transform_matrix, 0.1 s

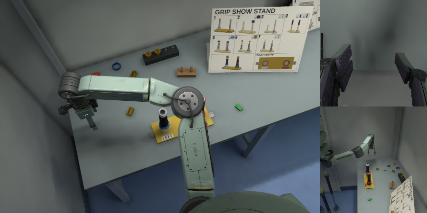R 723 240 961, 3 0 -100, -100 0 -3, 66. Base. Camera 185 83 1893, 47 -10 -88, -32 -95 -6
matrix: 0.004 -1.000 0.029 0.723 -1.000 -0.004 0.002 0.240 -0.001 -0.029 -1.000 0.961; gripper: 0.066
base: 0.000 0.000 0.000

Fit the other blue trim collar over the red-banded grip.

matrix: 0.005 -1.000 0.029 0.724 -1.000 -0.005 0.003 0.239 -0.002 -0.029 -1.000 0.960
base: 0.014 -0.014 0.000
